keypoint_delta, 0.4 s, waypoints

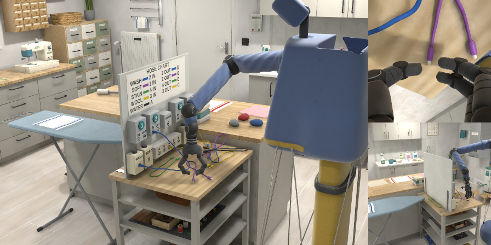R 23 1085 2319, 1 99 -15, 100 -1 1, 26, tips 0 -25 159, 15 24 160, -15 24 160. Base. Camera 1134, -1 32 95, 100 2 0

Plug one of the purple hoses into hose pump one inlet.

R500531519496501502505501501t500499500i500500500m500501500 B500500500
